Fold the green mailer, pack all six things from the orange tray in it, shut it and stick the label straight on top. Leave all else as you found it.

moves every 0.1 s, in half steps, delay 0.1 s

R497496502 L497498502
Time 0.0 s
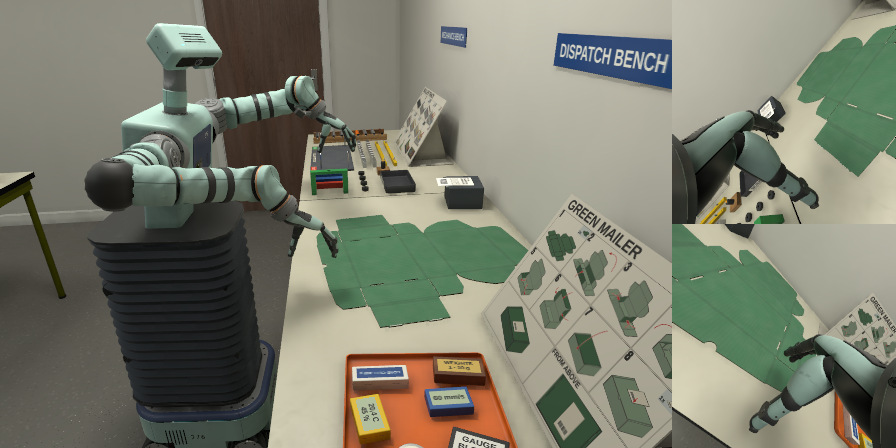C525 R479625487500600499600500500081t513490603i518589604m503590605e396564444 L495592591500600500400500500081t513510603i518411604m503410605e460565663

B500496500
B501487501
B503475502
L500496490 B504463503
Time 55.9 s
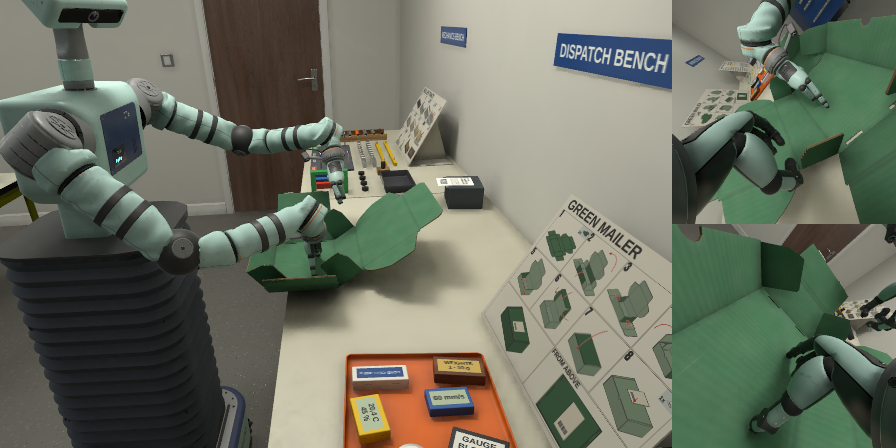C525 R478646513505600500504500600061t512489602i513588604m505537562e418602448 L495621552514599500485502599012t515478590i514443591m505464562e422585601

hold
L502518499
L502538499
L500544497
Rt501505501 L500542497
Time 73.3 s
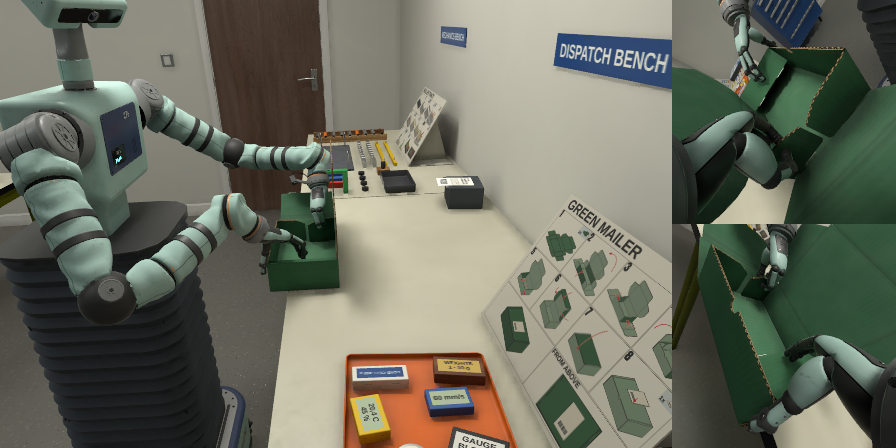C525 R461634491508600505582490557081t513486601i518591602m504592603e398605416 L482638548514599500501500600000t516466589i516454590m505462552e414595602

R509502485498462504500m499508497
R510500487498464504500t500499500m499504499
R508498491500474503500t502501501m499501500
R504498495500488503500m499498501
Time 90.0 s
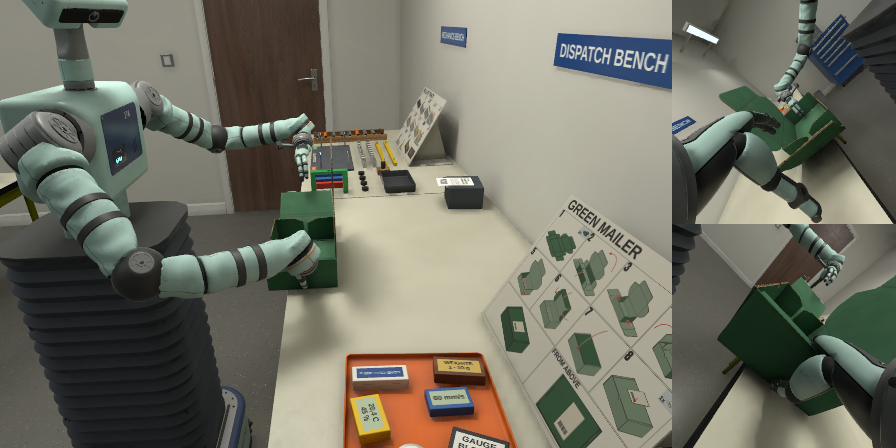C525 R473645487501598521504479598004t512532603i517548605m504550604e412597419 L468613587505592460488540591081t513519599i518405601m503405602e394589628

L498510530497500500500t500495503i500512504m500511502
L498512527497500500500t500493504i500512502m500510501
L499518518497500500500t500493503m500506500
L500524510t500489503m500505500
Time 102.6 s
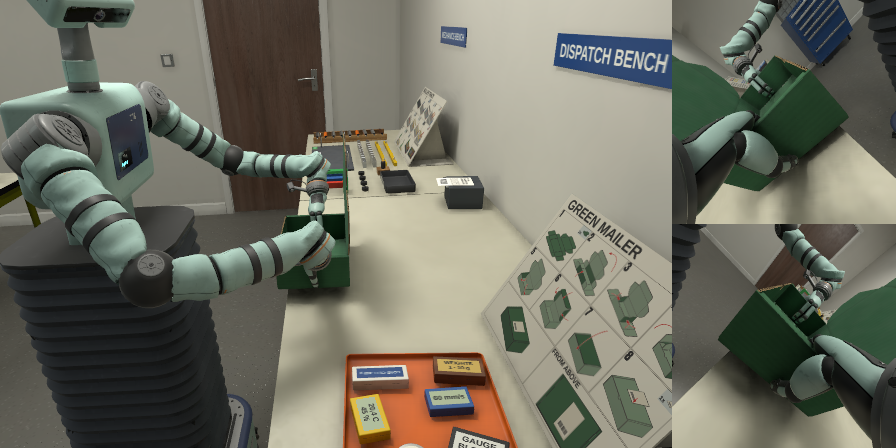C525 R482639475500599517504483598006t512532603i518549605m504551604e421593407 L481639538502599484490516598006t512468604i518451605m503448604e413599598

B535450501
B536449501
B535451500
B532455500
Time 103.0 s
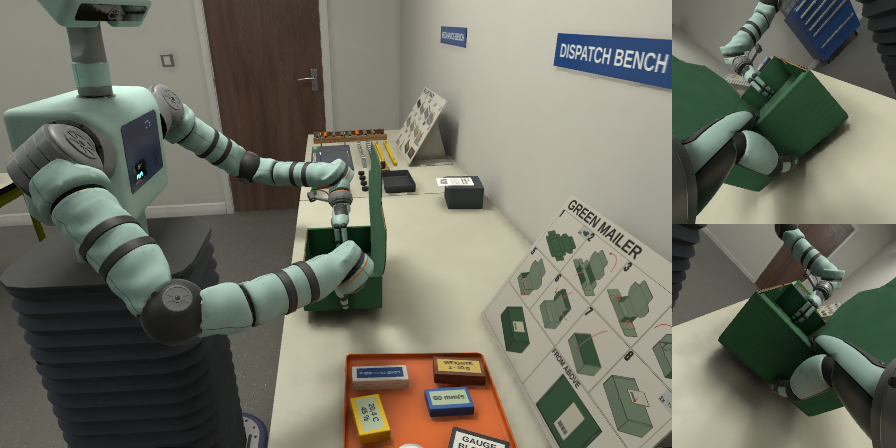C525 R499639453500599517504483598006t511532604i517549605m504551604e437593386 L497640516502599484490516598006t512468604i518451605m503448604e428600578

B527462500
L495496504 B522470500
B515479500
B507490500
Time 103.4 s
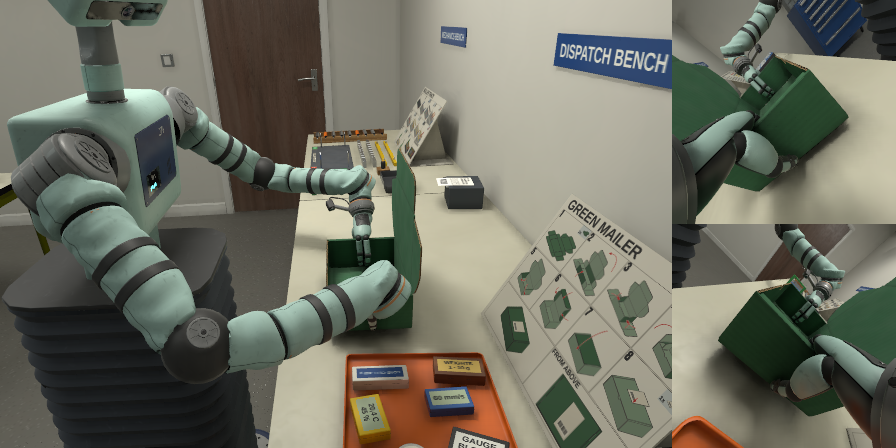C525 R511639437500598518504483598006t511532604i517549605m504551604e450593369 L509640500502599484490516598006t512468604i518451605m503448604e440600561

hold
hold
hold
hold
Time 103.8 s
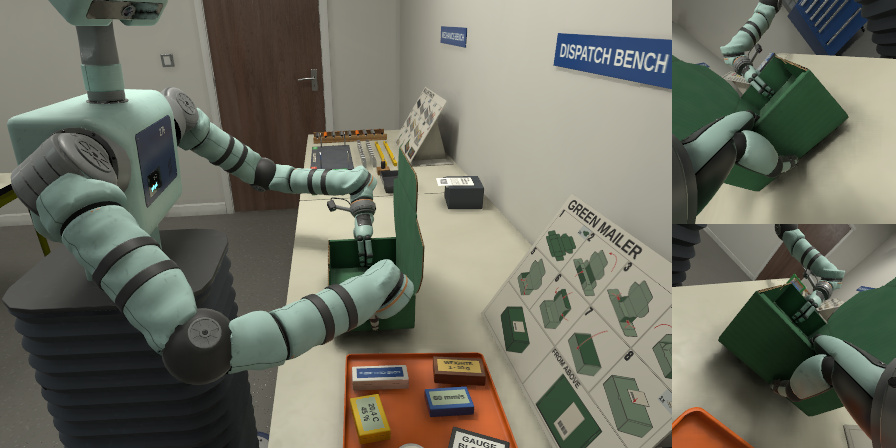C525 R511639437500599517504483598006t511532604i517549605m504551604e452593367 L509639500502599484490516598006t512468604i518451605m503448604e442600559

hold
hold
hold
hold
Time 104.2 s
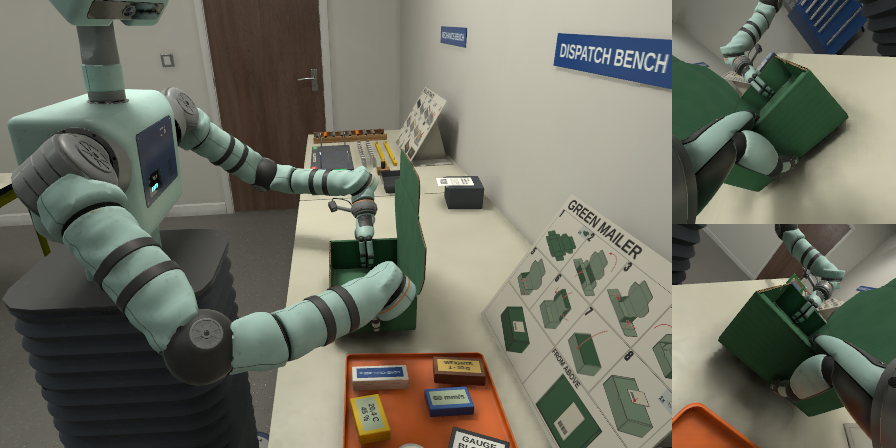C525 R511639436500598517504483598006t511532604i517549605m504551604e452593367 L510640500502599484490516598006t512468604i518451605m503448604e442599559

Rt500508497m500499500
hold
R515500509 L513498510
R534504524 L533502523
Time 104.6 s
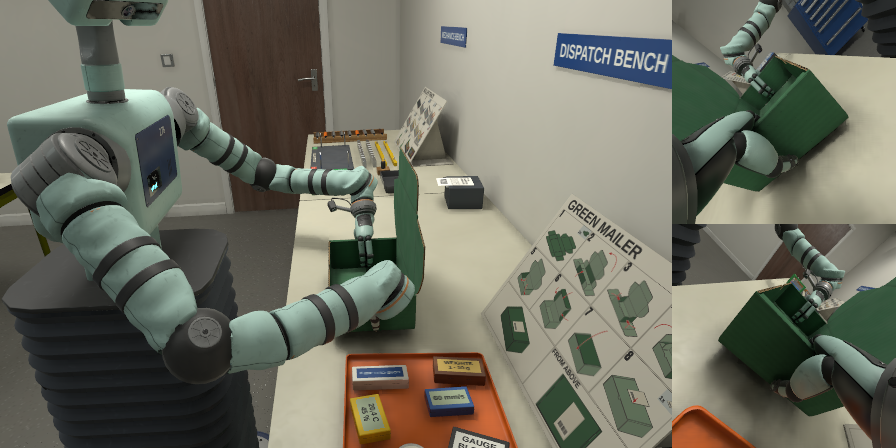C525 R511639437500599517504483598006t510532604i517549605m504551605e452593367 L510640500502599484490516598006t512468604i518451605m503448604e442600559

R536510527 L535508526
R526516520 L526514520499500498500
R513518510 L514518512
R502518503500502497500 L502518503t502491497i499507498
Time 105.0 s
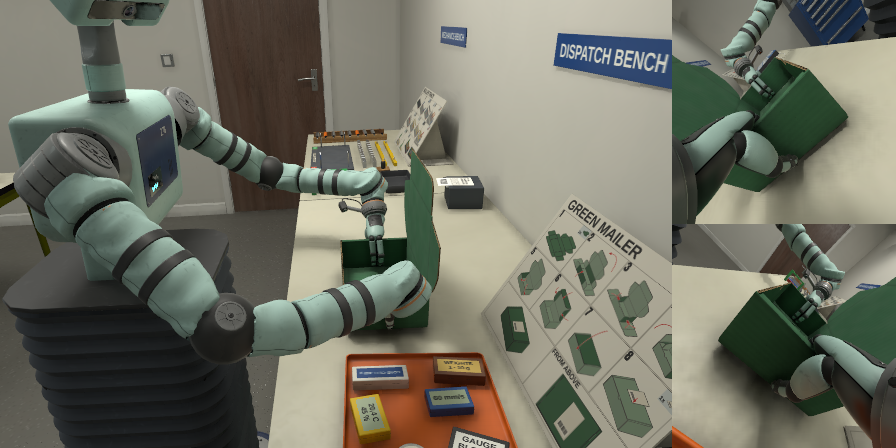C525 R519642442499598517504483598006t510532603i517549606m504551605e457593375 L517643505502599483490517598006t512468604i518451605m503448604e446598556

R497512500t501509497i500493497m500497499 L497512500
R497504500 L497504500
hold
hold
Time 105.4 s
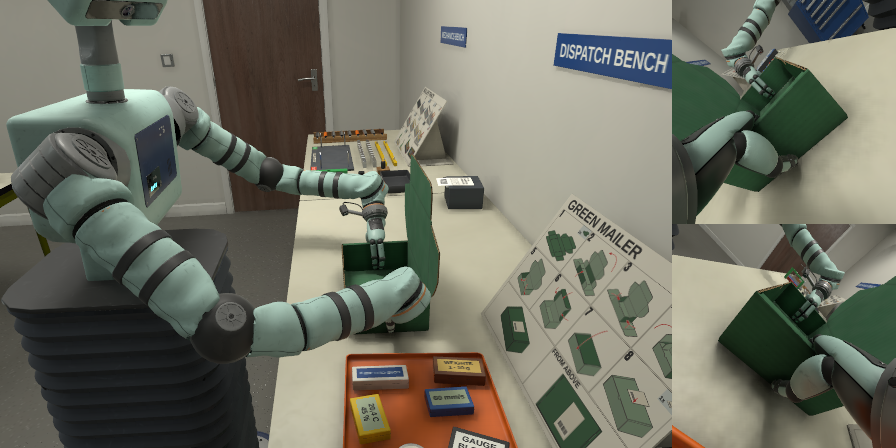C525 R519645442500598518505482598005t510532603i518549605m504551605e457594377 L517645505502599483490517598006t512468604i517451605m503448604e447598555

R500498500t500506498i500495499m500498500 L497500500t502494498i500505498
R500496500t500501500i500499500m500499500 L497498500t500499500i500501500
R498492501t500499500i500501500m500501500 L498494501t500501500i500499500m500499500
R497486500t500498500i500501500m500502500 L498486501t500501500i500498500m500498500
R497462500t500498500i500502500m500503500 L497460500t500502500i500498500m500497500
R497434500t500498500i500503500m500503500 L497432500t500503500i500498500m500497500
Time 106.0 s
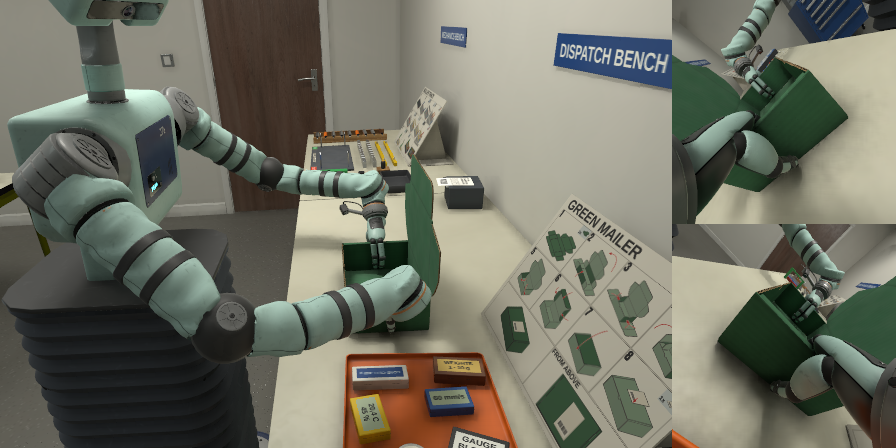C525 R519644442500598517505483598008t510530604i518550606m504552605e457594377 L517644506502599483490517598009t512469604i517449606m503447604e447598555

R497408500t501493500i500508499m500506500 L496408501t500508500i500492499m500493500
R498394494498502501500t501492501i500507500m500504500 L495394504498494501500t501508501i500494500m500495501
R502400470497510502500t502493501m500503500 L488402517498470507500m500498501
R504414444497520502500 L477420533495446514500t501504500
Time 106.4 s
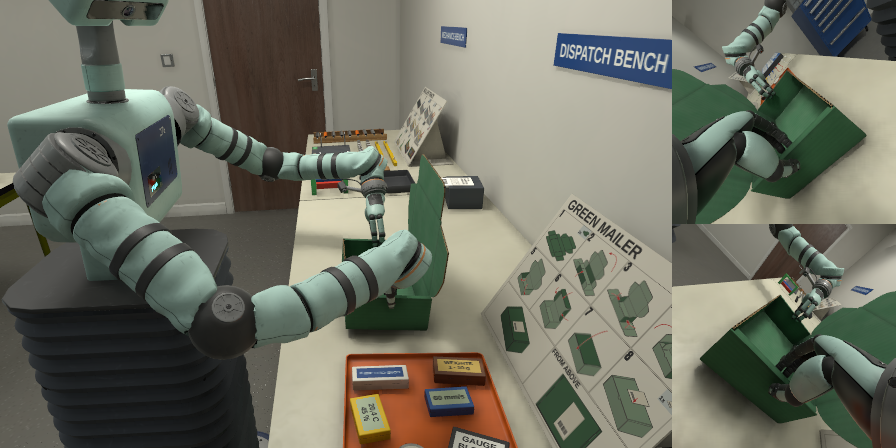C525 R519625442501599517506483598019t511525604i518557605m504557605e459586371 L517625506503599483488517598021t512475604i517443605m503441604e448592562

R508436418495530504500t501498500 L472442542492432516500
R510458401494536505500 L470462546491426517500
R512468395492538503500 L468474547489424519500t500501500e436490552
R511470393492540503500 L471478545491424517500e440490544
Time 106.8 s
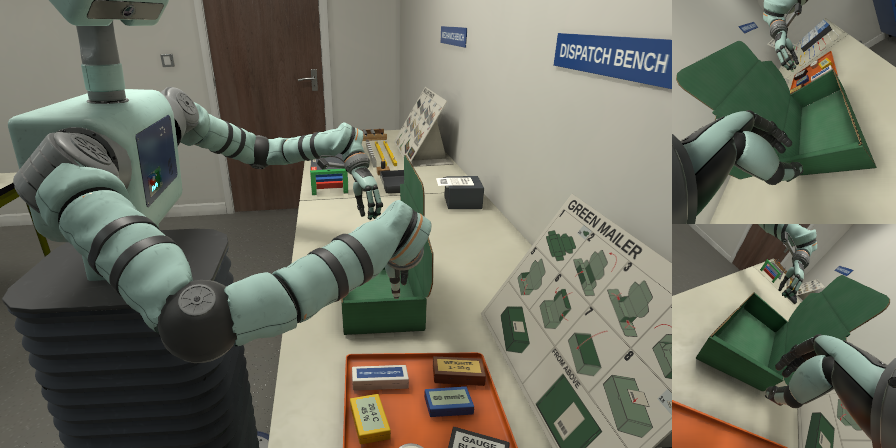C525 R521612425502599512527488596025t512521605i518558606m504558605e455577357 L512613514501598480442517580025t513479604i517442606m503442605e436587576

R512470395491540505500 L475482540494436515500
R514468393491540505500 L480486530494450512500
R514468393492540503500 L488492517496470508500
R512470397492538503500
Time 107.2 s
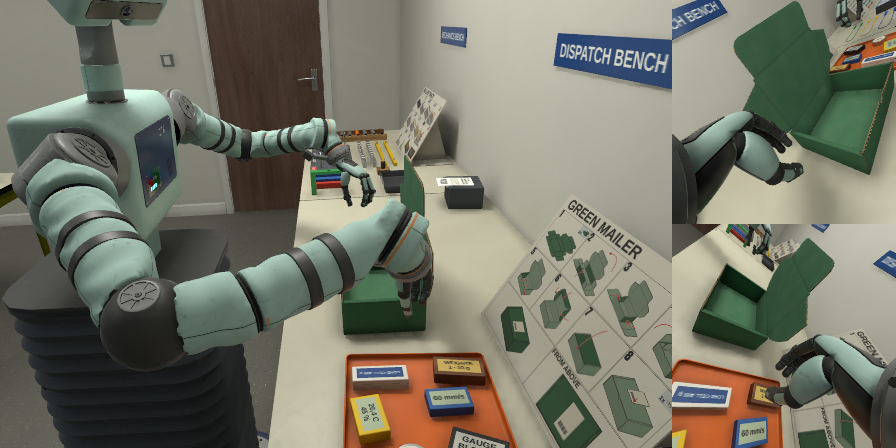C525 R524605401502600506555494583025t512521604i518558606m504558605e447569346 L506609523501597475410512542025t513480604i517442606m503442605e426584584

R510476414492532503500
R507480437494524502500
R503486468496512501500
R498494491
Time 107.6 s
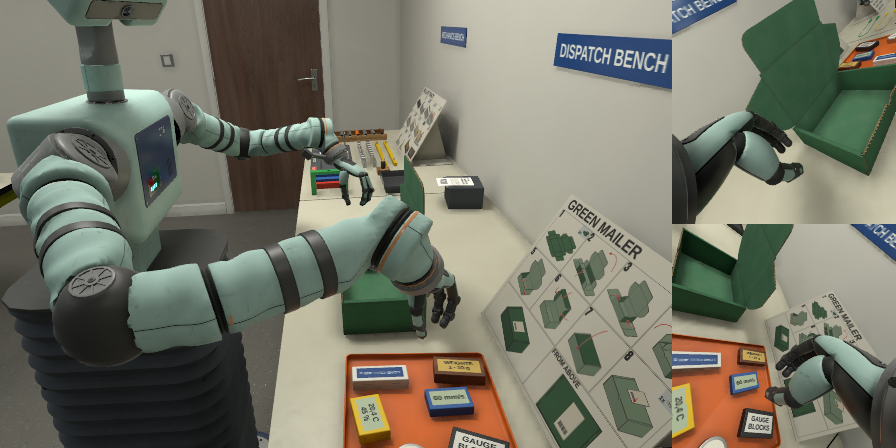C525 R527600382500600501574499568025t512521604i518558606m504558605e442562341 L506609523501597474408511538025t513480604i517442606m503442605e425584585

hold
hold
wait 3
L497496502
hold
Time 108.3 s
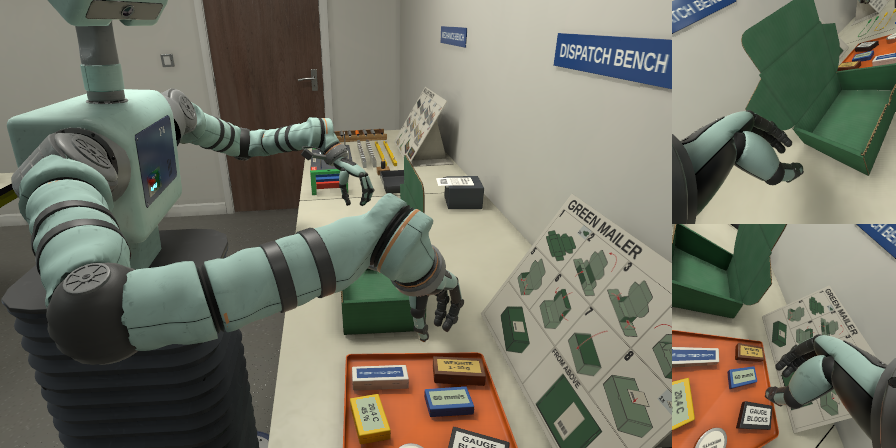C525 R527600381500600500574500567025t512521604i518558606m504558605e442561340 L506609523501597474408511538025t513480604i517442606m503442605e425584585

hold
hold
R484518502500512500500t501495500i500505500m500505500
R466544506500526500500t501489500i500510500m500511500
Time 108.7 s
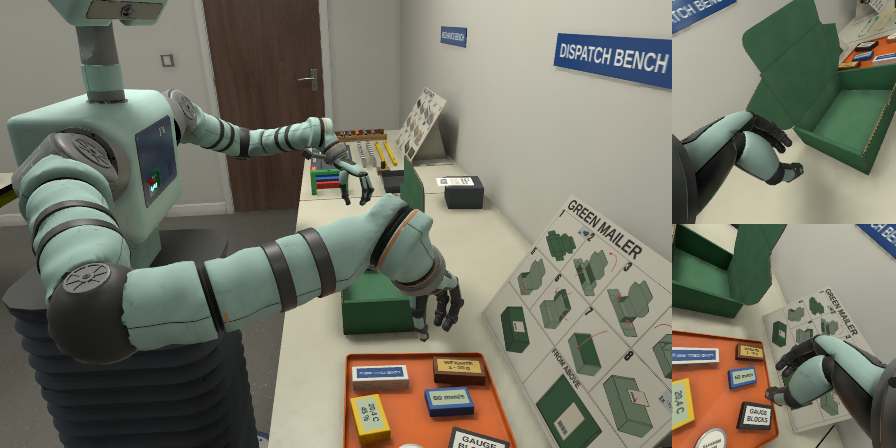C525 R527600381500600500575500566025t512521604i518559606m504558605e442561340 L506609523501597474408511538025t513480604i517442606m503442605e425583585

R449566506500536500500t500484500i500515500m500516500
R439580506500542500500t500484500i500515500m500515500
R435586510500546500500m500510500 L497496500
R437584511500544500500
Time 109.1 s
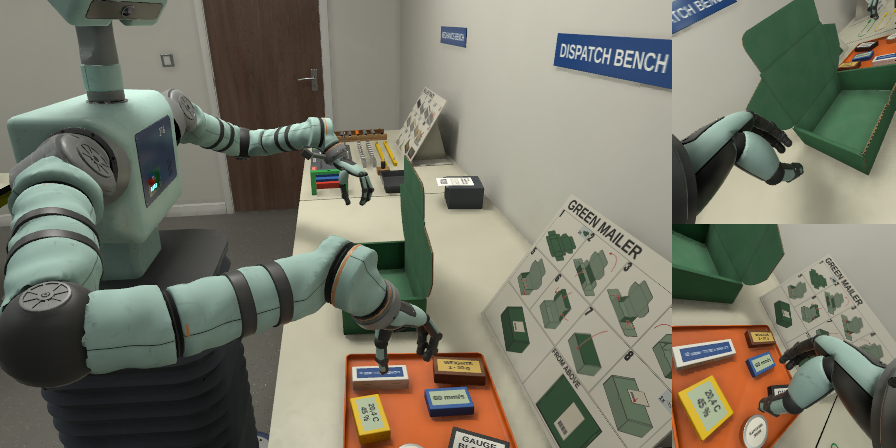C525 R516617382500600500591500542057t512505605i518575606m503574605e433563336 L506609523501597474408511538025t513480604i517442606m503442605e425583585

R449568509500536500500
R464548505500526500500
R480524503500514500500
hold
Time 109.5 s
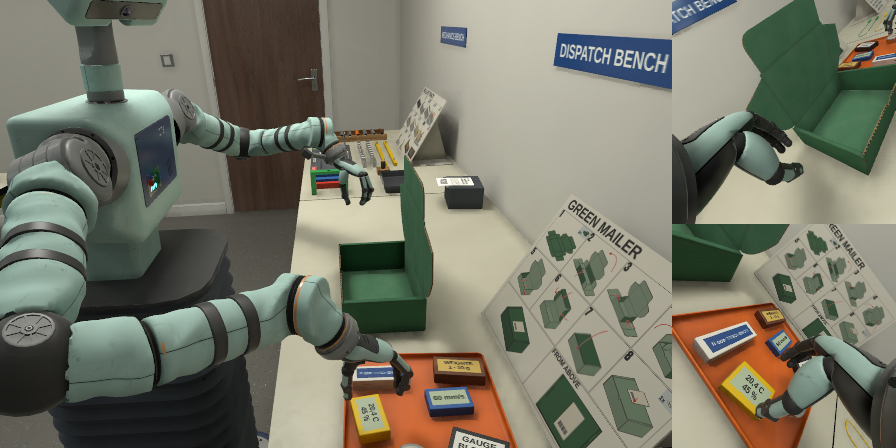C525 R506630384500600500598500519064t513501605i518577606m503577605e426570335 L506609523501597474408511538025t513480604i517442606m503442605e425583585

hold
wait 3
R499496498
hold
R500498500
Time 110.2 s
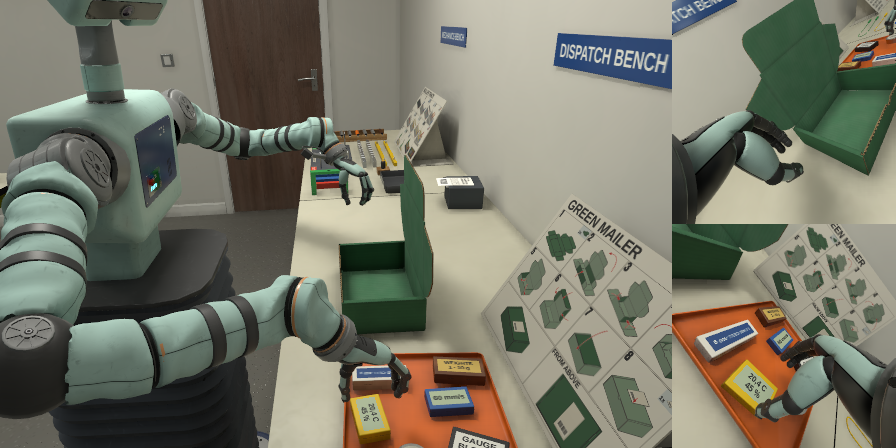C525 R506630383500600500598500518064t513501605i518577606m503577605e425571335 L506609523501597474408511538025t513480604i517442606m503442605e425583585

hold
hold
R497514500t500503500i500499500m500498500
R497532500t500505500
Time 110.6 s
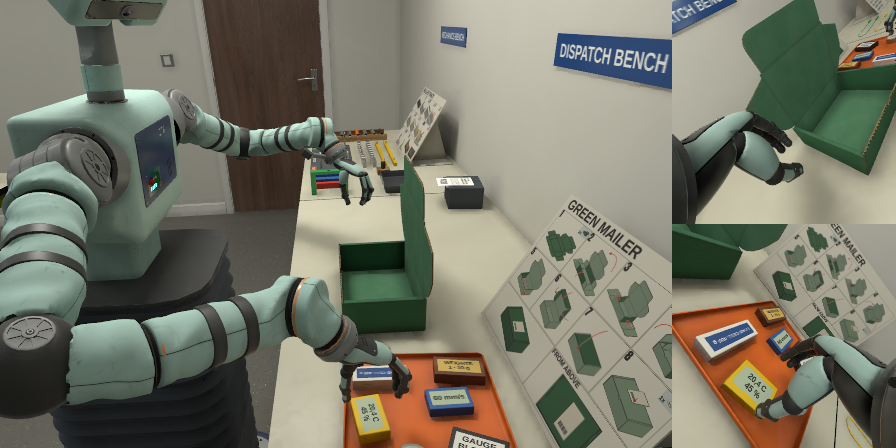C525 R506631383500600500598500518064t513501605i518577606m503577605e425571335 L506609523501597474408511538025t513480604i517442606m503442605e425583585

R497538500t501518500i499490500m500494499
R498536501t500501500i500501500m500499500
R498532501t500497500i500500499
R497528500
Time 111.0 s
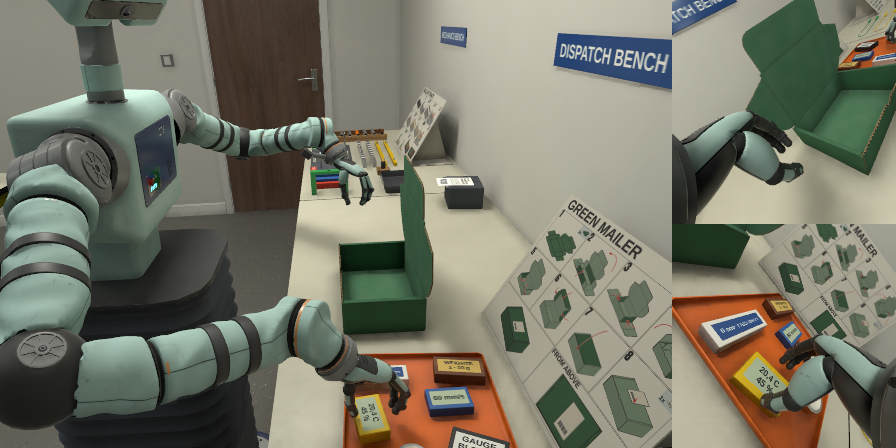C525 R506640384500600500598500518051t513510605i518573606m504574605e425576337 L506609523501597474408511538025t513480604i517442606m503442605e425583585

R497516500
hold
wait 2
Rt500504500i500493501m500495500
hold
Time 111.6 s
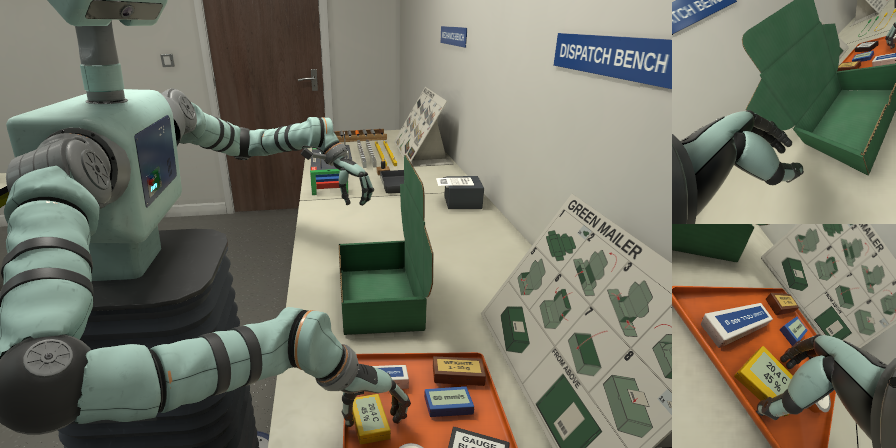C525 R506643383500600500598500518059t513504605i518575605m503575605e425579338 L506609523501597474408511538025t513480604i517442606m503442605e425583585

Ri500494500m500495500
Rt500504500i500496500m500495500
Rt500504500i500495500m500495500
Ri500495500m500495500
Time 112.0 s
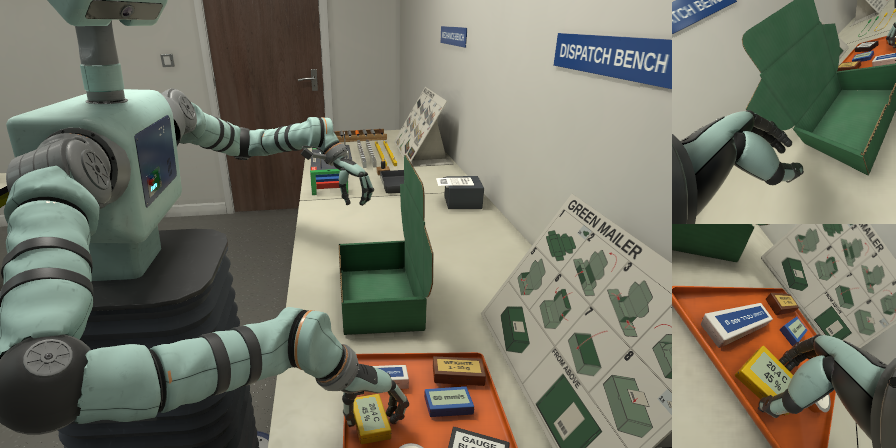C525 R506643383500600500598500518049t513507605i518568605m504569605e425579338 L506609523501597474408511538025t513480604i517442606m503442605e425583585

Rt500499500i500499500m500495500
Rt500503500i500498500m500499500
Rt500512499i500494499m500498499
Rt501520497i499489498m500496498
Rt501521497i499488498m500494498
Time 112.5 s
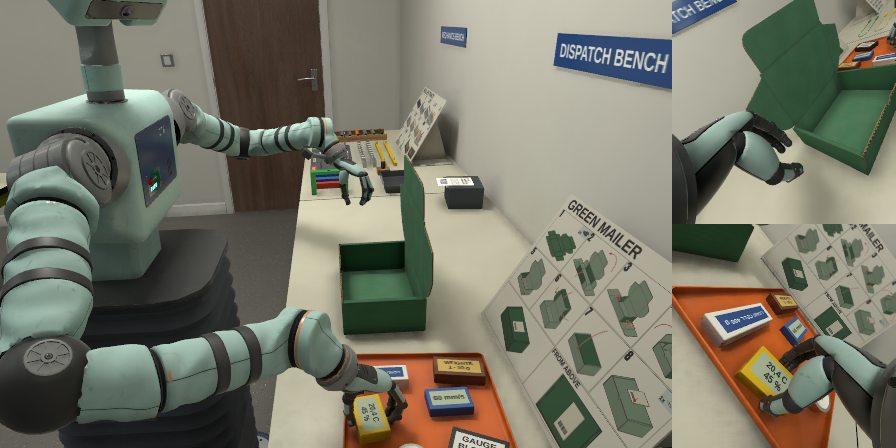C525 R506643383500600500598500518045t513508605i518565606m504566606e425579338 L506609523501597474408511538025t513480604i517442606m503442605e425583585

Rt502521496i499486497m500492498
hold
Rt501520497
hold
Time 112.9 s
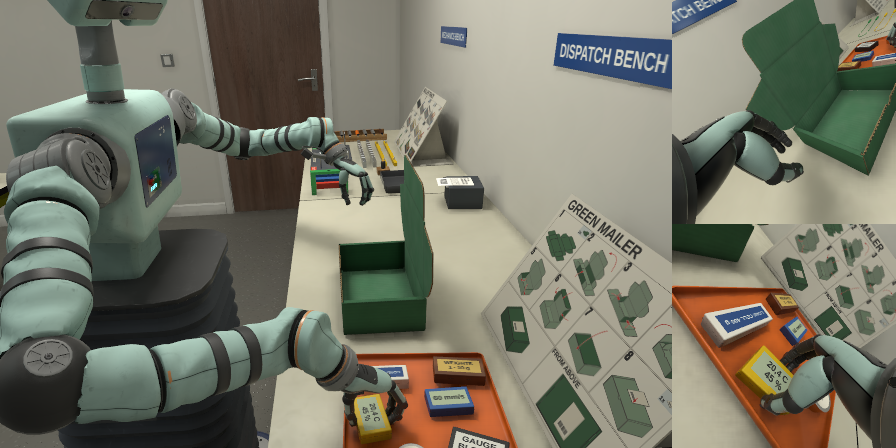C525 R506643383500600500598500518043t513510604i517565605m503566605e425579338 L506609523501597474408511538025t513480604i517442606m503442605e425583585

R498480501
R498452501
R498436524500502500500
R496434561500504500500
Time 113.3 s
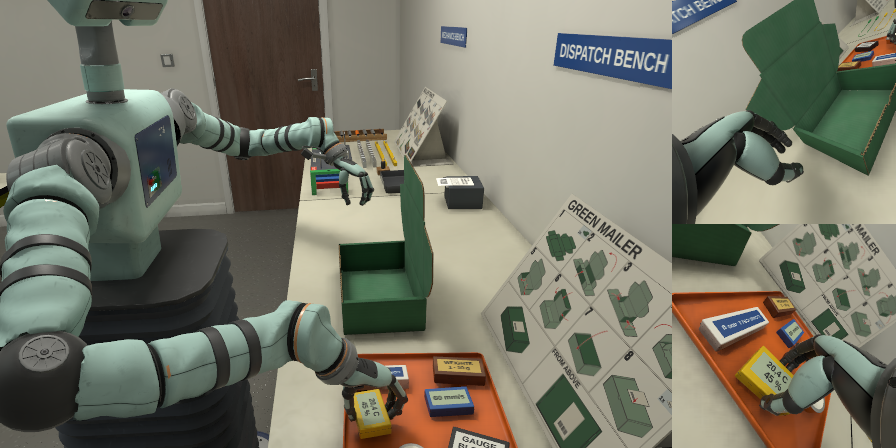C525 R506639383500600500598500518043t513510604i517565605m503565605e425576337 L506609523501597474408511538025t513480604i517442606m503442605e425583585

R498444592500504500500
R497458611500504500500
R496466616500506500500
R496468616500506500500
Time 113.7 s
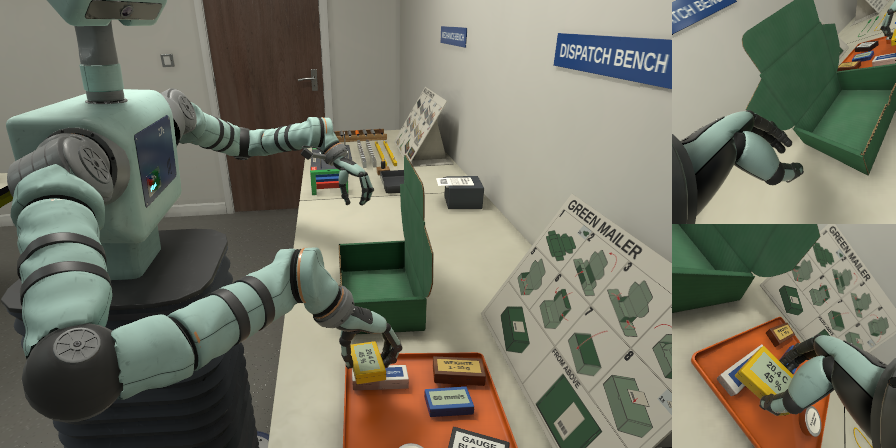C525 R506627401500600500599500515043t513510604i517565605m503565605e433579341 L506609523501597474408511538025t513480604i517442606m503442605e425583585

R498470618500504500500
R501474618500504500500
R509480617500504500500
R522488617500504500500
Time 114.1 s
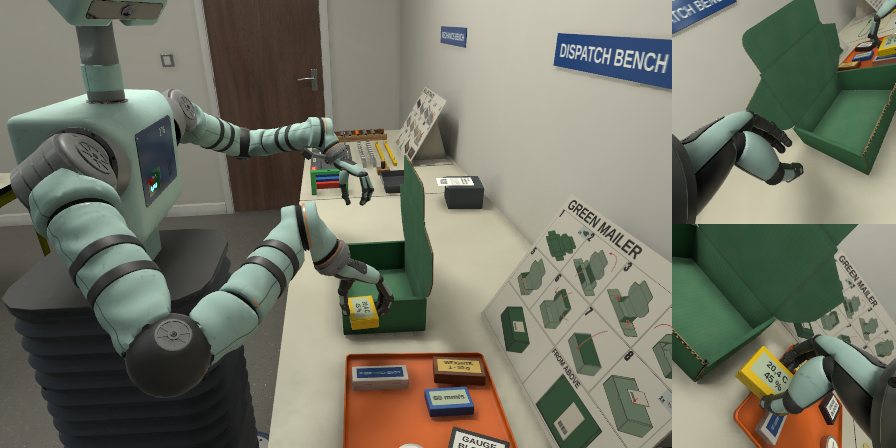C525 R506621427500600500599500511043t513510604i517565605m503565605e449587358 L506609523501597474408511538025t513480604i517442606m503442605e425583585

R531492615502504499500
R532494614502504499500
R534496613502504499500
R534498613502504499500e538484612
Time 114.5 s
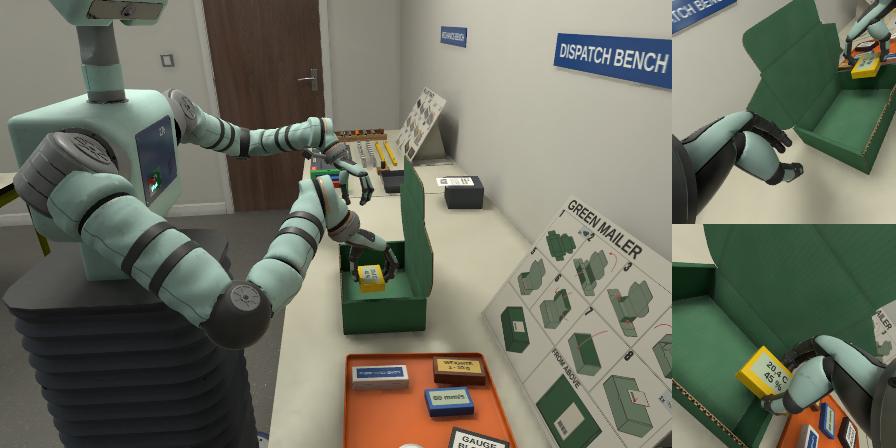C525 R512620453500600500600500507043t513510604i517565605m503565605e462591383 L506609524501597474408511538025t513480604i517442606m503442605e425583585

R533498611502504499500e531474612
R533500611502504499500e521470615
R529524594502504499500e507478601
R521564563e492498572
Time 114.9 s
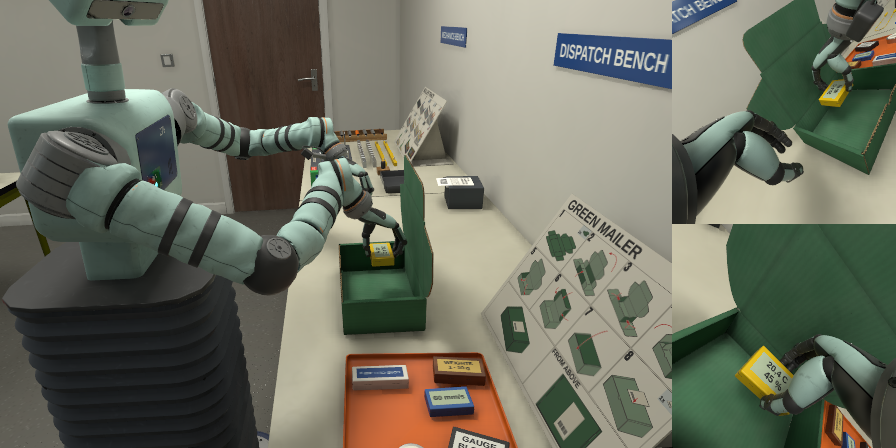C525 R519620479499600499600501504043t513510604i517565605m503565605e469586408 L506609524501597474408511538025t513480604i517442606m503442605e425583585

R509584531e486512544
R503576508e486516521
R502560496e487514510
R499546493e491512507
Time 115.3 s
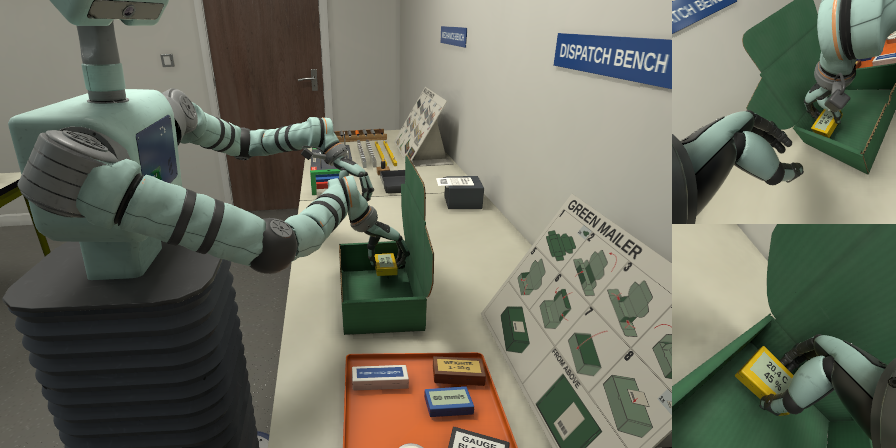C525 R522636489499600499600501503043t513510604i517565605m503565605e466586420 L506609524501597474408511538025t513480604i517442606m503442605e425583585

R498530494e494508505
Re498504504
R499500498
hold
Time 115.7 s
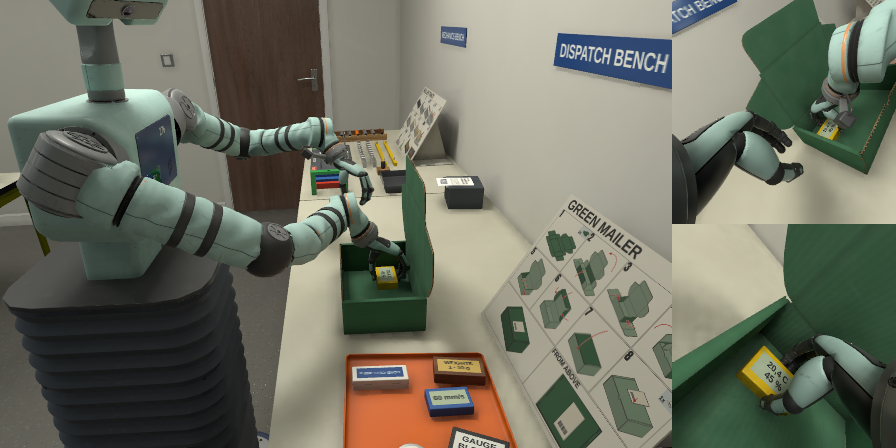C525 R522643488499600500600501503043t513509604i517564605m503565605e465588421 L506609524501597474408511538025t513480604i517442606m503442605e425583585

hold
Rt500511499i500494499m500497499
R498496497t501500500i500499500m500499500
R498494497t500499500i500501500m500501500
R499488498t500499500i500502500m500502500
R499464498t500499500i500502500m500503500
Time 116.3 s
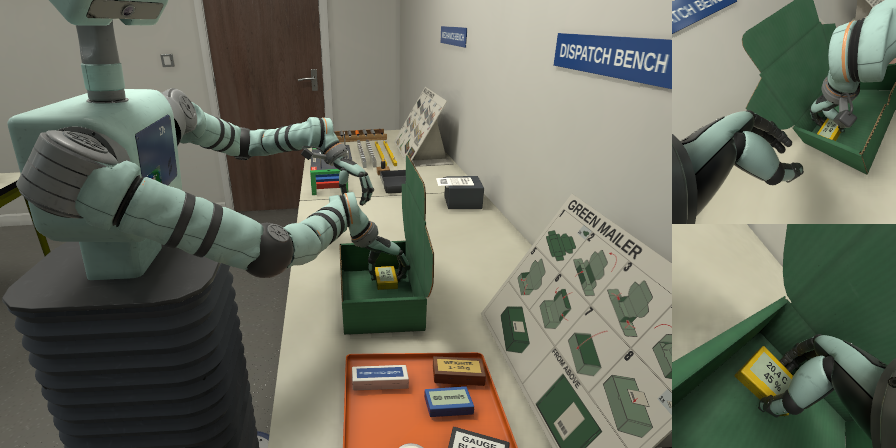C525 R522643488499600500600501503046t513507605i517566605m503566605e465588421 L506609524501597474408511538025t513480604i517442606m503442605e425583585

R498436497t500498500i500503500m500503500
R497410490500498500500t500493500i500509500m500510500e520478480
R493398478500492500500i500510500m500513500e522476463
R485424441500478500500e516492419
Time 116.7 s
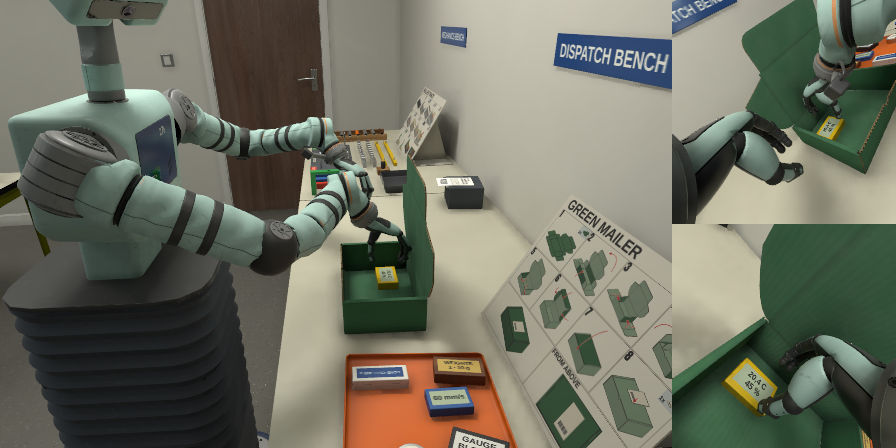C525 R522628487500600500600500505056t513503605i517572605m503572605e467586418 L506609524501597474408511538025t513480604i517442606m503442605e425583585

R477458404500464500500t500499500e504504378
R472482385500458500500m501500500e488506360
R470494379498456501500m500498500
R471498381500454503500
